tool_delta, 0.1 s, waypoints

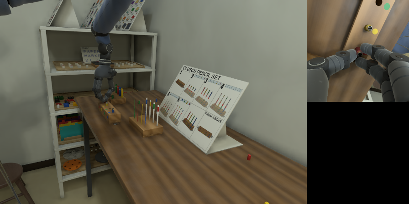R -251 343 1043, -3 99 -13, -65 -12 -75, 0, tips 0 -13 176, 15 14 179, -15 6 176. Base. Camera 412, 2 32 95, 100 -5 0

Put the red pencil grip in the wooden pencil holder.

R500500500500500500501t500499500i500501500m500502500 B500500500
